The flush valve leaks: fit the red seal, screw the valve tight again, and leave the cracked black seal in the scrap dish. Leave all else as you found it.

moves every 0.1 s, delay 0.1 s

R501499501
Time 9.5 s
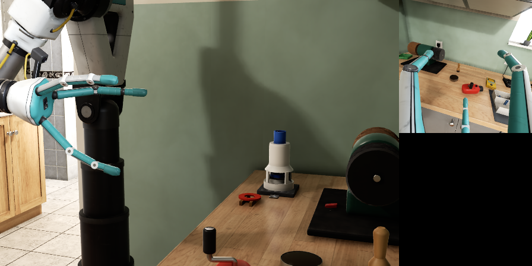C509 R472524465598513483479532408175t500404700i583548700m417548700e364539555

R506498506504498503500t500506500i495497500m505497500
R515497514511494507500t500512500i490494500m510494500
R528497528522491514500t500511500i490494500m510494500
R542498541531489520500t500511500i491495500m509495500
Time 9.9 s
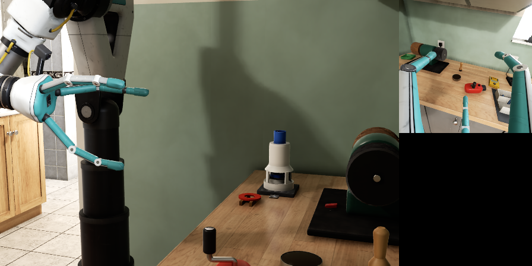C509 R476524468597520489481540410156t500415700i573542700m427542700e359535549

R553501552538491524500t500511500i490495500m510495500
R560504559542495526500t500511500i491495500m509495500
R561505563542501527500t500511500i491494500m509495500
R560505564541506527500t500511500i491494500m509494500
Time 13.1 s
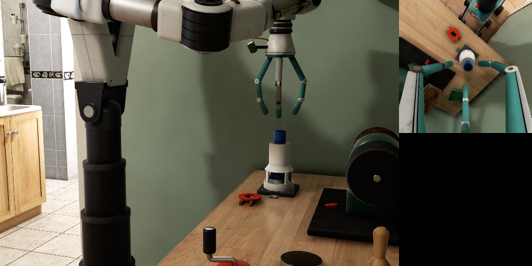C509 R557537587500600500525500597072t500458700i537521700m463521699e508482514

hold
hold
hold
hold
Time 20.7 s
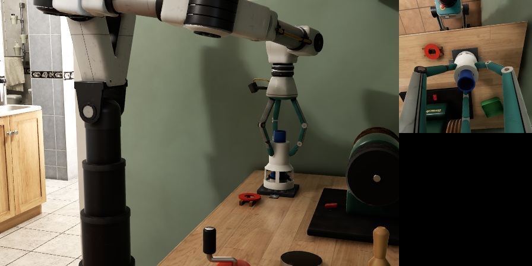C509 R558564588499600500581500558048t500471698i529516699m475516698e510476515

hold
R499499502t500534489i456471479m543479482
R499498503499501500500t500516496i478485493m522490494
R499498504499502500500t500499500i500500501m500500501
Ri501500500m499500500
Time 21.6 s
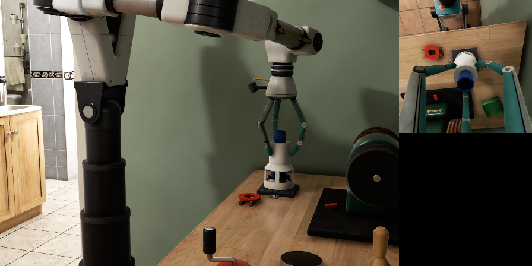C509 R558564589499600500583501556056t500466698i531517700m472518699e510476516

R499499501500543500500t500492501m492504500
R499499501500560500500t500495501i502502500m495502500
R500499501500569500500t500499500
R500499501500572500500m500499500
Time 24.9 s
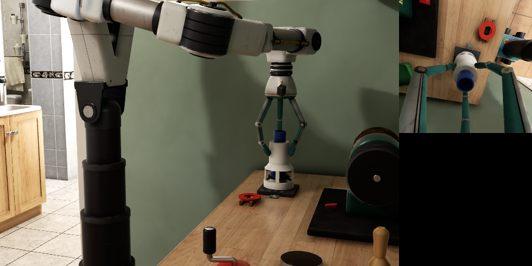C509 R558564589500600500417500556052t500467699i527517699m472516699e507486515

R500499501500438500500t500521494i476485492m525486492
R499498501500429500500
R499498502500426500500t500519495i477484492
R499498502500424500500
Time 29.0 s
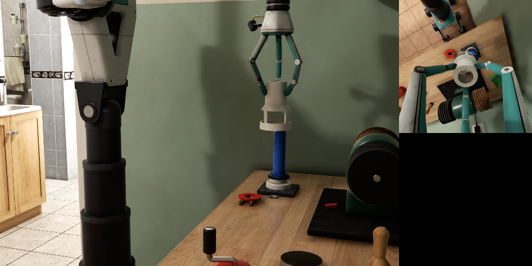C509 R549526572500600501596500528049t500469698i527515699m473515698e501456497

R462538433499503501500
R462539433
R462539434499503500500
R462541435
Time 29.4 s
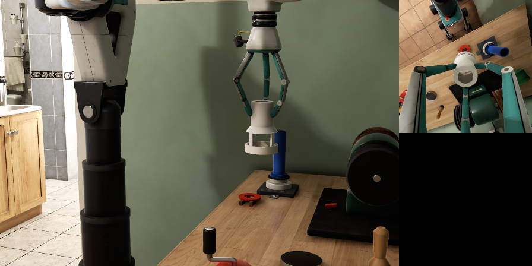C509 R539537553500600500597500526049t500469698i527515699m473515698e485463479

R465547440500502500500
R470554448500502501500
R479557465
R488555482
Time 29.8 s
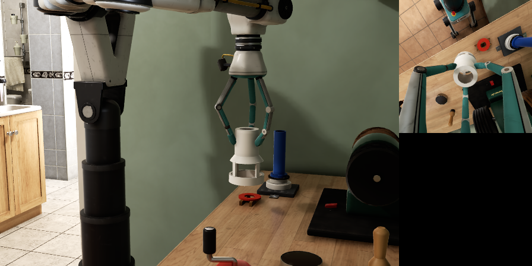C509 R529552534500600501597500523049t500469698i527515699m473515698e469470468

R495545494
R498534500499500500500
R499519501
R499509501
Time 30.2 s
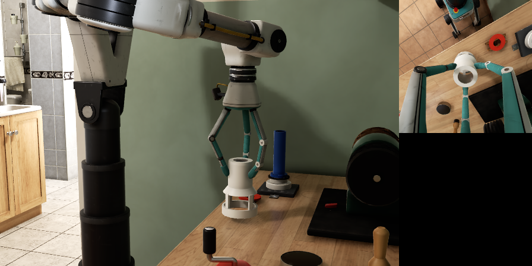C509 R527567531499600500597501523049t500469698i527515699m473515698e468476468

hold
hold
hold
hold
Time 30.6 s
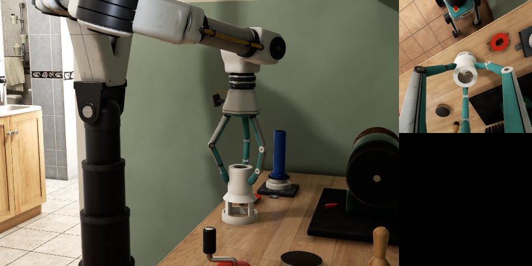C509 R527568531499600500597500523049t500469698i527515699m473515698e467476468

R500499502500501500500t500509498i488492497m511492497
Rt500499500i500500501m500500501
Ri501500500m499500500
Rt500499500i501501500m499501500
Rt500499500i501501500m499501500
R499497501t500498500i502501500m498501500
R499487501t500492500i507504500m493504500
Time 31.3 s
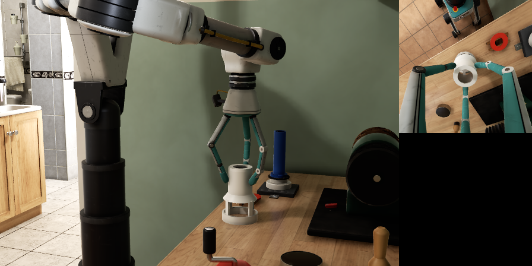C509 R527568531499600500598500522054t500466699i529517699m471517699e468477468

R500474502t500493501i507504500m493504500e497486496
R502455506t500495501e500479497
R506442513e508473501
R516445532
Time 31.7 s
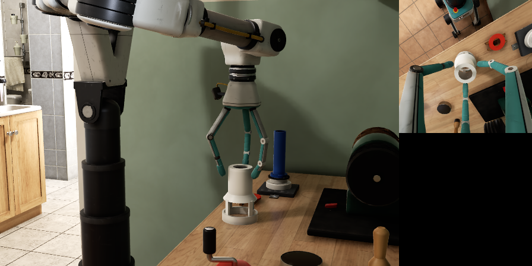C509 R528560531500600500598500522070t500458699i536520699m464520699e468471468

R526456551
R534470566
R538477573
R539481576
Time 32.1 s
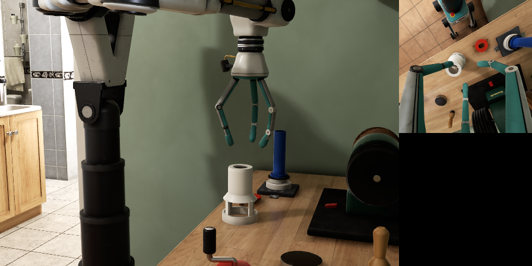C509 R536546546499600500598501522070t500458699i536521699m464521699e484467479

R539483577
R539484577
R538487576500499499500
R536502571
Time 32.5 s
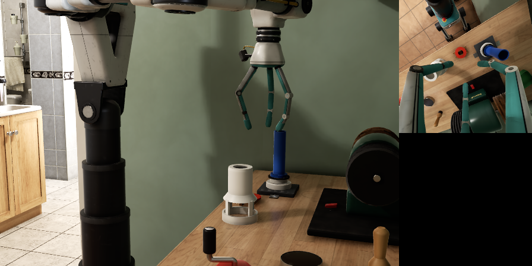C509 R549541572499600500597501522070t500458699i536521699m464521699e502466498

R531522562
R521546543
R511560524
R504560510
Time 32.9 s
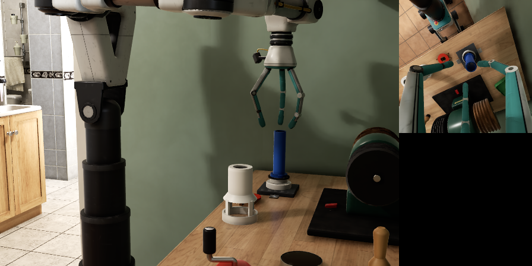C509 R557549588499600500597501523070t500458699i536521699m464521699e510471514

R500549503
R499531502
R499516501
hold
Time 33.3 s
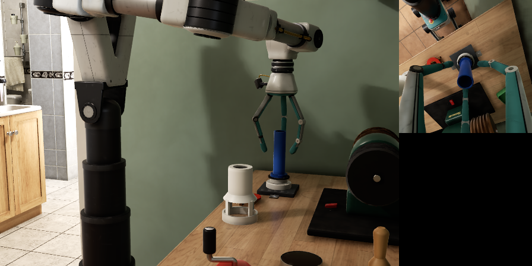C509 R558564589499600500597501523070t500458699i536521699m464521699e509478515

hold
hold
hold
R499499501500501500500t500506500i495498500m504498500
Rt500511500i491495500m509495500
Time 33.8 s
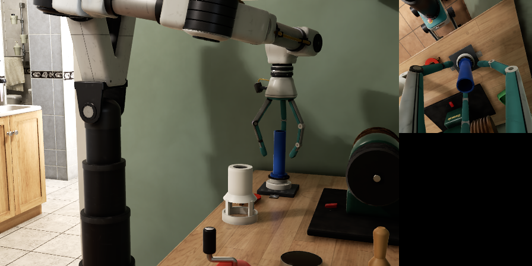C509 R558565589500600500597500523070t500458700i536521699m464520699e509478515

Rt500512500i490494500m510494500
R500499502499501500500t500512500i490494500m510494500
Rt500512500i490494500m510494500
Rt500511500i490494500m510495500
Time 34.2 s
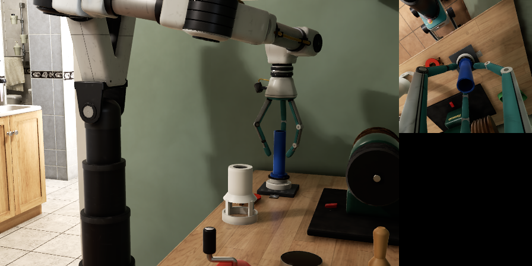C509 R558565589500600500598501522036t500477700i522512699m478512699e509478516

R499499501t500505500i496498500m508496500
R499498501m501499500
R499491501t500509497i489494496m510494496
R499483499t500516494i480488492m519489492
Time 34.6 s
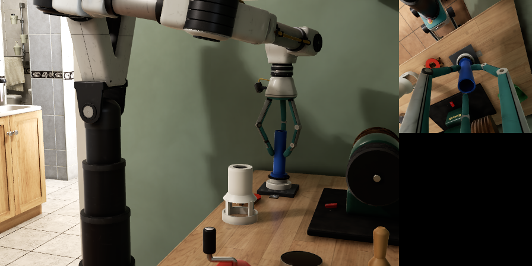C509 R558564589500600500598501522030t500480700i519511700m481511700e509478516

R499478490500501500500t500514495i481489493m518489493
R498481476m517490494
R498493457500502500500
R497506442500503500500
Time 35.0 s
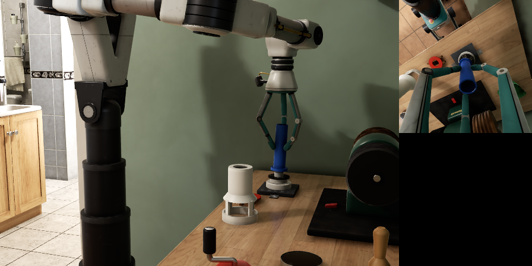C509 R558559583500600500598500521026t500483699i518511699m482510699e508475510

R497515431500504500500
R496520427500504500500
R496520427500504500500m518491493
R496521430500504500500
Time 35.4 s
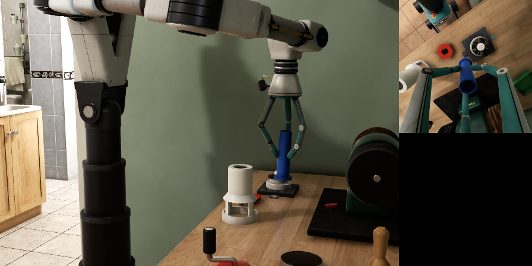C509 R557563563500600500599500517026t500483699i518511699m482510699e498477495

R496524443
R497526459499502500500
R498525477
R499521490
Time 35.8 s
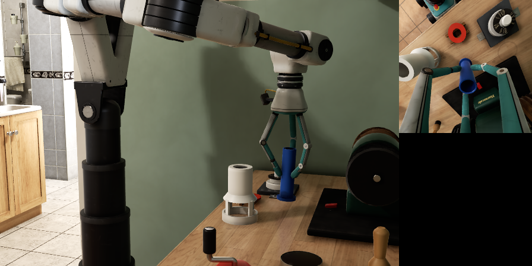C509 R556572545500600500599500514026t500483699i518511699m483510699e491480488

R500514497
hold
hold
R499500501
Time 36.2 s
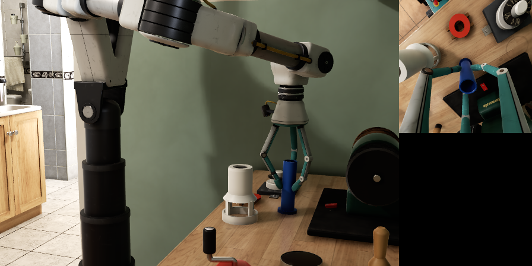C509 R557576544500600500599500514026t500483699i518511699m483510699e491481488

Ri480489493m518492494
hold
Rt500509498i485492495m514494496
R499500502500501500500t500503499i495497499m505498499
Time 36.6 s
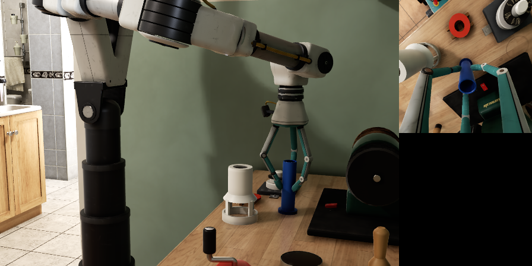C509 R556576544500600500599500514027t500482699i518511699m482511699e491481488

Rt500499500i501500500m499500500
Rt500499500i501501500m499500500
Rt500499500i501501500m499501500
R500499501t500498500i502501500m499501500
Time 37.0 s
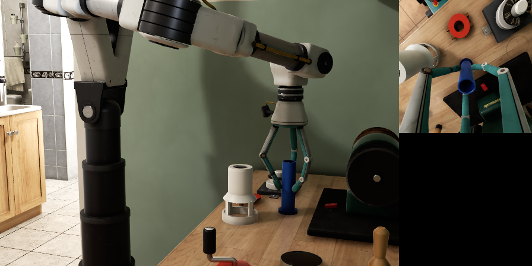C509 R556576544500600500599500513031t500480699i521512699m480512699e491481488

R500497501t500493500i505503500m495503500
R500487501t500488500i509505500m490505500
R500474501t500484500i512507500m487508500
R499454501t500485500i511507500m488507500
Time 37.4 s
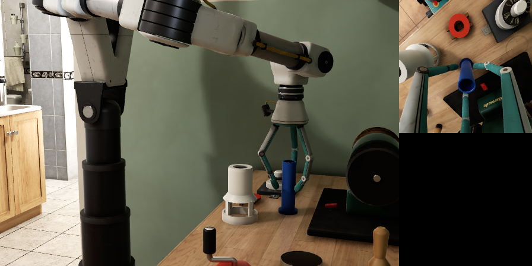C509 R557573544500600500599500513055t500467699i530517700m471517699e491480487

R499441505500502500500i507504500
R500442521500509500500e508472503
R501454541500517500500e518479516
R502480560500524500500e527493530
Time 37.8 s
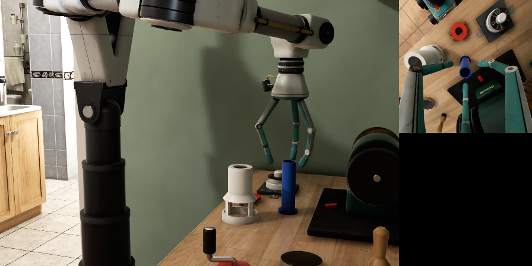C509 R557556550500600500600500502071t500458699i536521700m464521699e493472488

R502505571500529501500e532507541
R502522577500531501500
R502530578500532500500
R502534575500532500500
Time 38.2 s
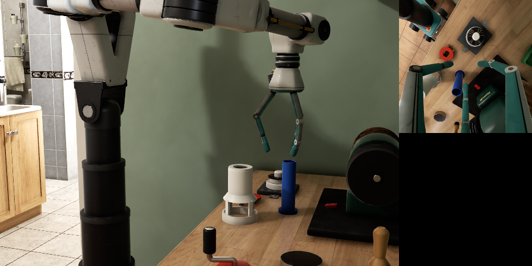C509 R557560570499600500597501474071t500458699i536521700m464521699e503475502

R501538569500529499500
R500540550500521499500
R500541530500512499500
R500537513
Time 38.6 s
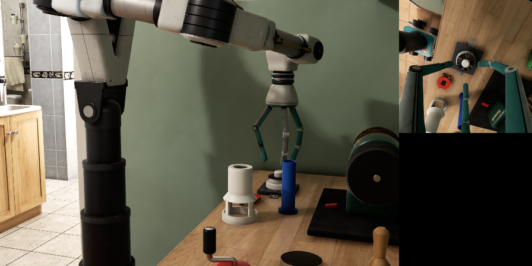C509 R558574588499600499586500449071t500458699i536521700m464521699e509483516

R499531504
R499521502
R499511501
hold
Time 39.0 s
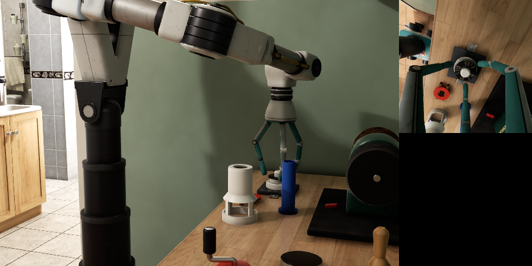C509 R558581589499600500586500449071t500458699i536521700m464521699e508487518

hold
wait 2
R499499501500501500500t500505500i495497500m505497500
R499499501500502500500t500511500i490494500m509494500
Rt500512500i490494500m510494500
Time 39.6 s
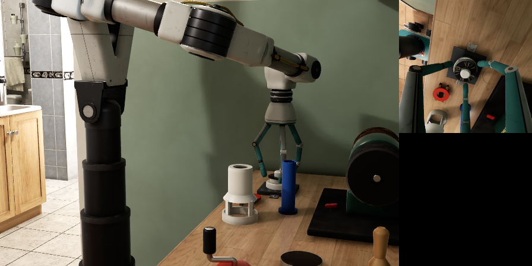C509 R558581589500600500586500448065t500461699i534519700m466520699e508487518

Rt500503500i495497499m505497499
Rt500512497i483490495m517491496
Rt500525492i468482488m531482489
Rt500532490i460477484m539478485
R500497502t500530490m538478484
R500493501t500529491
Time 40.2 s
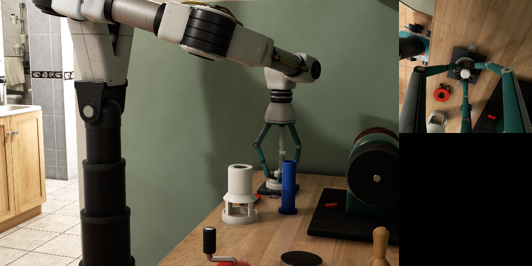C509 R558581589500600500585500447049t500470698i527516699m473516699e508487518

R500487501500499500500
R500482501
R501476502500500499500
R507469504501502497500
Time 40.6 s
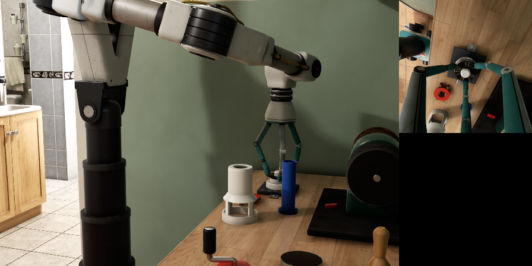C509 R558579589499600500585500448043t500473697i525514699m476514698e508486517

R515467507501506495500t500522493i464479484m526485489
R534475514503513489500t500484508i518512509m483512509
R552484521505519484500t500480508i521514509m480514509
R555492521506520483500
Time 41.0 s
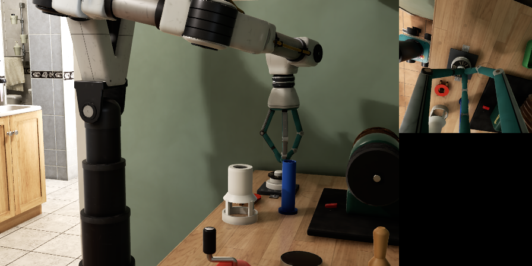C509 R567570592509600502579494439027t500478699i517509698m483509698e510481519

R539496515i508505501
R520498508502508493500
hold
hold
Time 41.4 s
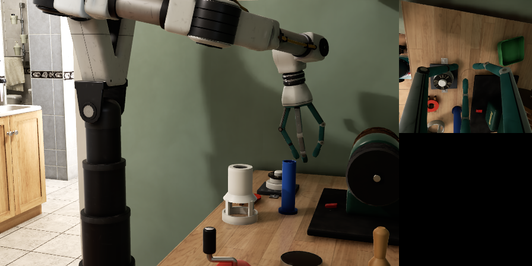C509 R578569596519598504570489429043t500472700i524514700m476514700e511481522

hold
hold
R489499497500501503500t500496500i503502500m497502500
R477500493501502507500t500491500i508504500m492505500
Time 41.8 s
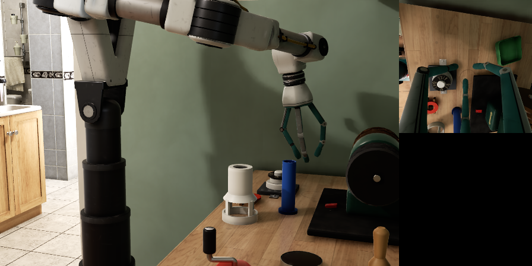C509 R577569596520598504569489429045t500471700i525515700m475514700e511481522

R460501486502504512500t500487500i511507500m488507500
R448504482502505516500
R451515483502504515500t500495500
R462526487501503512500
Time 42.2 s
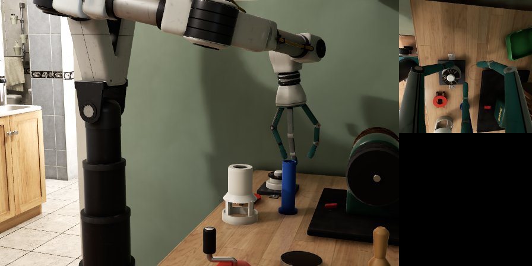C509 R565570591509599505567498426070t500459700i536521700m464521700e508483515

R478532493i501500500
R490529498500501504500
R496520500
hold
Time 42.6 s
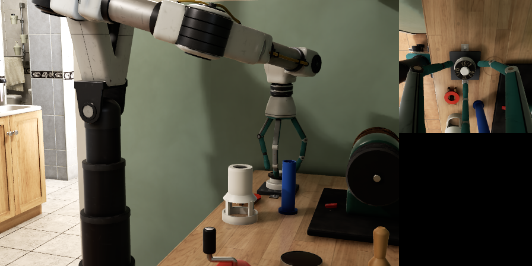C509 R558579588500600506566504425071t500458700i536521699m464521700e506489514

hold
hold
hold
hold
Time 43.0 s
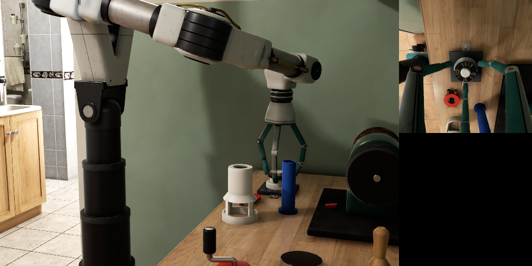C509 R558581588500600506566505425071t500458700i536521699m464521700e506489514

Rt500506500i495497500m505497500
R499499501500501500500t500512500i490494500m510494500
Rt500512500i490494500m510494500
Rt500506499i493496499m507496499
Rt500518495i478487493m522487493
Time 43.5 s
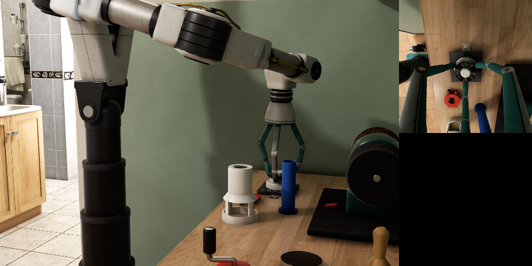C509 R557580588500600506565505424054t500467700i529517700m471517700e506489514

Rt500531489i461477484m539478484
Rt500537486i455473479m546474479
R500499501t500536487
R500497502498499500500t500535488
R501495502496499500500i457472480m546475480
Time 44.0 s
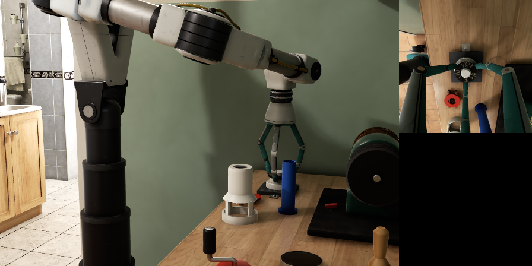C509 R557581589500600506565504424050t500470698i527517699m472516699e506489514

R501494503495499500500
R501492503495499500500
R500490502496499500500
R500488502
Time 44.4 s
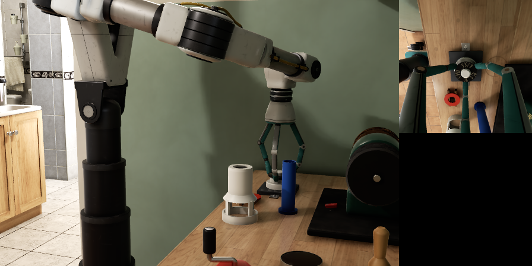C509 R557580589500600501566501424050t500470698i527517699m472516699e508488517

R500486502
R500484502
R500483502
R499479501
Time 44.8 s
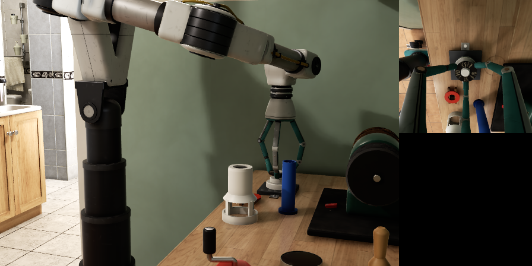C509 R558578589500600500566500425050t500470698i528515699m473517699e508486517

Rt500533489i454475479m544472479
hold
R499499501
R499503501
